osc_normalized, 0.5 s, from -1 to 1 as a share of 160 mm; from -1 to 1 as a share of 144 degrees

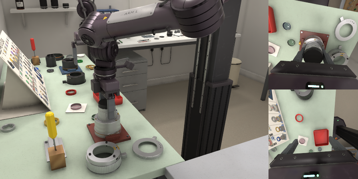R 380 -201 174, 0 0 -100, -100 0 0, 110. L 406 101 88, 0 0 -100, -6 100 0, 58. Base. Camera 611 774 471, -38 -84 -40, -91 41 1

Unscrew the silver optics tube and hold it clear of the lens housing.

[0.002, 0.001, -0.001, 0.000, 0.000, 0.000, -1.00, 0.000, 0.000, 0.000, 0.000, 0.000, 0.002, -0.24, 0.000, 0.000, 0.000]
